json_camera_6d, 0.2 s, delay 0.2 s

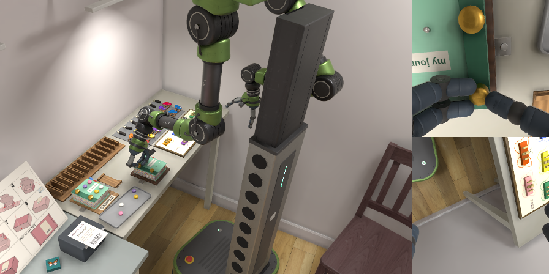R 163 -107 1843, -39 56 73, -68 -71 18, 126, tips 0 -75 146, 12 74 147, -12 74 147. L -295 128 1692, -8 80 59, -58 45 -68, 8, tips 0 13 127, 12 -12 130, -12 -12 130. Base. Camera 1179, 8 -80 -59
{"right": {"position": [0.163, -0.107, 1.843], "rotation": [-0.622, 0.424, -0.658, -0.680, -0.710, 0.184], "gripper": 0.126, "thumb": [0.000, -0.075, 0.146], "index": [0.012, 0.074, 0.147], "middle": [-0.012, 0.074, 0.147]}, "left": {"position": [-0.295, 0.128, 1.692], "rotation": [0.813, 0.394, -0.429, -0.578, 0.448, -0.682], "gripper": 0.008, "thumb": [0.000, 0.013, 0.127], "index": [0.012, -0.012, 0.130], "middle": [-0.012, -0.012, 0.130]}, "base": [0.000, 0.000, 0.000]}

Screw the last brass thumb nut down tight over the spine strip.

{"right": {"position": [0.162, -0.107, 1.843], "rotation": [-0.622, 0.424, -0.658, -0.680, -0.710, 0.185], "gripper": 0.126, "thumb": [0.000, -0.075, 0.146], "index": [0.012, 0.074, 0.147], "middle": [-0.012, 0.074, 0.147]}, "left": {"position": [-0.296, 0.129, 1.693], "rotation": [0.015, 0.594, -0.804, -0.997, -0.054, -0.059], "gripper": 0.006, "thumb": [0.000, 0.013, 0.128], "index": [0.012, -0.010, 0.128], "middle": [-0.012, -0.010, 0.129]}, "base": [0.000, 0.000, 0.000]}
